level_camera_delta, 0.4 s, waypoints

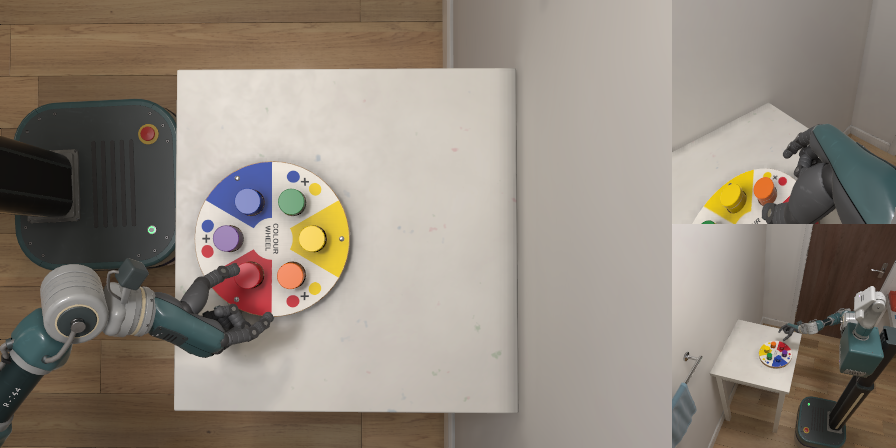R -141 923 -64, 58 70 41, 58 0 -82, 41, tips 15 9 124, 15 86 126, 6 44 74, -10 40 66, -22 39 60. Camera 1052, -3 100 3, 100 3 0

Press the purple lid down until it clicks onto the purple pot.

R501464414503521493531t500479499i500520498m500500499r500500500l500500500
